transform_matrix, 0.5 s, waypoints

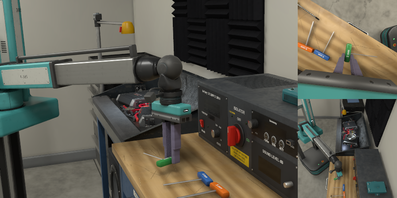R 907 -155 894, 2 -5 -100, -91 40 -4, 21. Camera 1457 -1221 1340, -49 84 -22, 87 49 -5
matrix: -0.403 -0.915 0.016 0.907 -0.914 0.402 -0.053 -0.155 0.042 -0.036 -0.998 0.894; gripper: 0.021

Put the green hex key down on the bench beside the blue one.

matrix: 0.476 -0.878 0.054 0.942 -0.879 -0.477 -0.015 -0.124 0.039 -0.040 -0.998 0.889; gripper: 0.017
